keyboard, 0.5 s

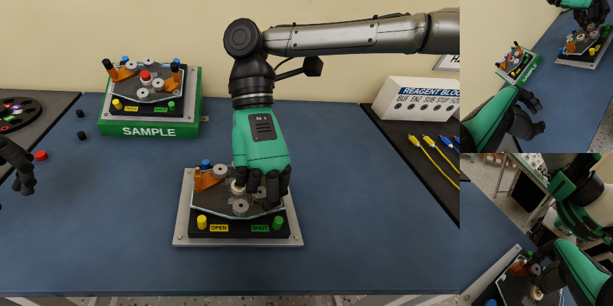R 71 299 229, 1 100 -3, 23 -3 -97, 16, tips 9 31 123, 25 59 124, 10 66 126, -10 40 59, -21 39 54. L -287 267 182, 0 100 0, -41 0 -91, 21, tips 15 -28 125, 24 -65 126, 6 -64 126, -10 -40 66, -22 -39 60. Base. Head -16 32. Camera 376, 4 69 72, 100 -6 0

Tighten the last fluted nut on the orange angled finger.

R> s1 e14 x16 thumb 1 -11 8 index 1 6 3 middle 0 2 2 ring 0 1 -1 little -1 2 -2
